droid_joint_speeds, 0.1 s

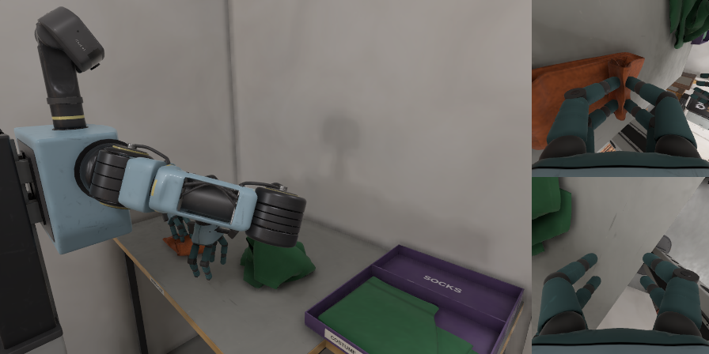R joints 69 54 -92 140 -113 87 62, 289 -139 116, 0 0 -100, -91 -42 0, 59, tips 19 -38 131, 19 37 131, -19 37 131, -19 -37 131. L joints 25 63 -52 100 107 -57 97, 392 187 44, -4 -70 -71, -4 -71 70, 4, tips 19 12 130, 19 -7 129, -19 -9 129, -19 11 130. Torso joints 744. Base. Camera -105 -785 574, 66 70 -27, 72 -69 -3

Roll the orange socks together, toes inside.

[0.00, 0.00, 0.00, 0.00, 0.00, 0.00, 0.00, 0.47, 0.000, 0.000, 0.000, 0.000, 0.000, 0.000, 0.000, 0.000, 0.000, 0.000, 0.000, 0.000, -0.07, 0.07, 0.03, -0.02, 0.06, 0.06, -0.06, 1.00, 0.000, 0.000, 0.000, 0.000, 0.000, 0.000, 0.000, 0.000, 0.000, 0.000, 0.000, 0.000, 0.000, 0.000, 0.000, 0.00]
